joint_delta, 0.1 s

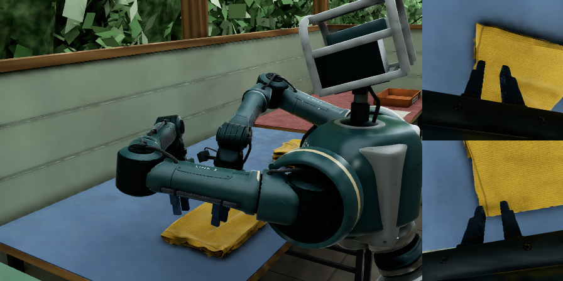R joints 111 0 -97 107 -81 77 105, 321 93 866, 15 6 -99, 1 -100 -6, 24. L joints 99 26 -93 92 106 -96 -113, 441 87 865, -16 4 -99, 1 -100 -4, 24. Torso joints 246. Base. Camera -241 963 1354, 53 -80 -27, -83 -55 -2

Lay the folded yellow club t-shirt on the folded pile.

R499571498561504481493503 L503439498466486498521503 T501 B500500500
